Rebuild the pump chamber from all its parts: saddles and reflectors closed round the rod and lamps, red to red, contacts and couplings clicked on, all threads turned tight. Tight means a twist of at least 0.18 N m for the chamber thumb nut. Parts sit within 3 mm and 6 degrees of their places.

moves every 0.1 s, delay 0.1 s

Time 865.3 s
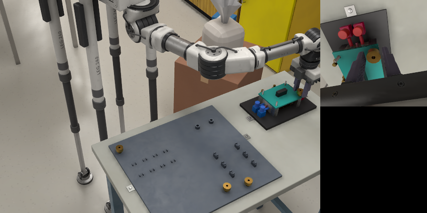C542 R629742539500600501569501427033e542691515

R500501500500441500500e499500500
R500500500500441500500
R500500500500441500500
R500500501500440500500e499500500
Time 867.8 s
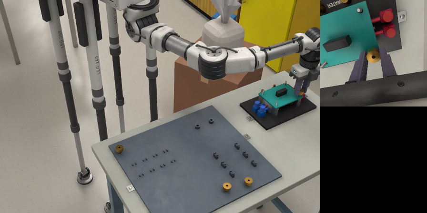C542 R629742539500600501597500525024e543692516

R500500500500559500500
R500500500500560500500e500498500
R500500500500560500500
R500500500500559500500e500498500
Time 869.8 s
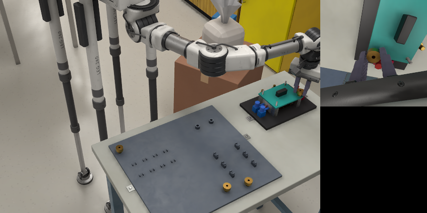C542 R629742539500600501429499570027e542688516

R500500500500515500500
hold
hold
hold
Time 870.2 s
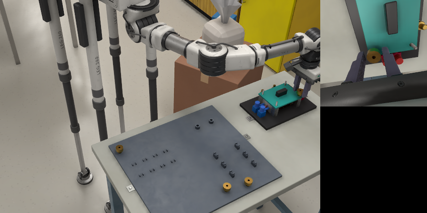C542 R629742539500600501446499584033e542688515

hold
R500500500499477500500
R500500500499453500500e500500500
R500500500500441500500
R500500500500441500500e501499500
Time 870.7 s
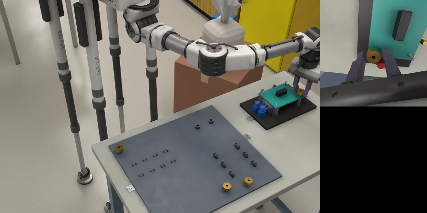C542 R629742539500600500412500547033e542689515

R500501500500441500500
R500500500500441500500
R500500500500440500500e501501500
R500500500500440500500
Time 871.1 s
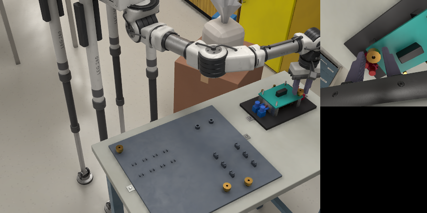C542 R629743539501600500406501466033e542690515

R500500500500441500500
R500500500500441501500e501502501
R500500500500441501500
R500500500500440500500e502498501
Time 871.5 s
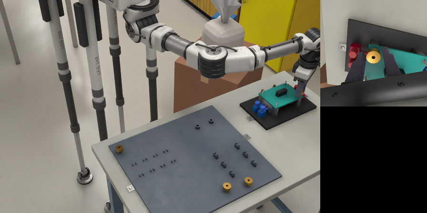C542 R629742539500600501462501408033e542690515

R500501500500440500500
R500500500500441500500
R500500500500441500500e500500500
R500500500500441500500
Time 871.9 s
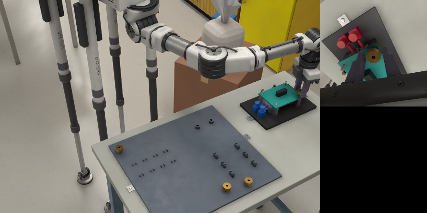C542 R629743539500600501543501410033e542691515

R500499500500440500500
R500500500500440500500e500503500
R500500500500441500500
R500500500500441500500e499497500
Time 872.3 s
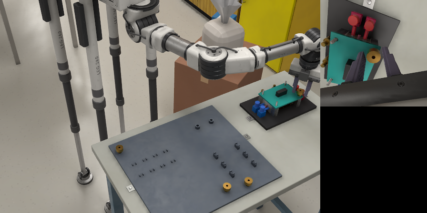C542 R629742539500600501596501472033e542692515

R500500500500441500500
R500500500500440500500
R500500500500440500500e500501500
R500500500500441500500
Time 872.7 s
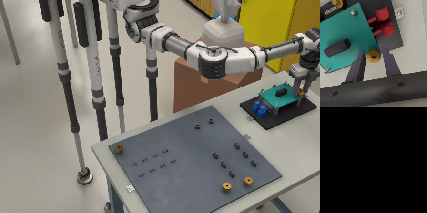C542 R629743539499600501585500552033e543692516

R500500500500441500500e500500500
R500500500500441500482
R501500500500440500500e499499500
R500501500500444500500
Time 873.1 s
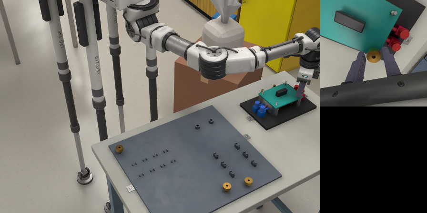C542 R629742539499600500519500598033e543692516

R500500500500464500500
R500500500500485500500
hold
hold
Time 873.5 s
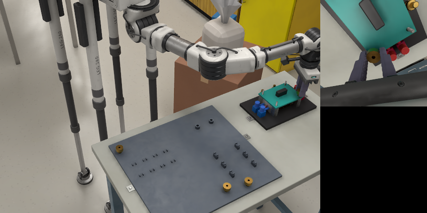C542 R629743539500600500486500599024e543692516

hold
hold
R500500500500524500500e500497500
R500500500500547500500
R500500500500559500500e499497500
